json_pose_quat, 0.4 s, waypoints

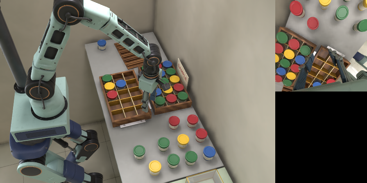R 453 -21 103, -1 1 -100, -62 -78 -1, 61. Base. Camera 255 -836 1130, 12 65 -75, 98 -18 0
{"arm": {"position": [0.453, -0.021, 0.103], "rotation": [0.006, -0.944, 0.331, 0.005], "gripper": 0.061}, "base": [0.000, 0.000, 0.000]}

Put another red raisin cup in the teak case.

{"arm": {"position": [0.553, -0.097, 0.089], "rotation": [0.005, -0.944, 0.331, 0.001]}}
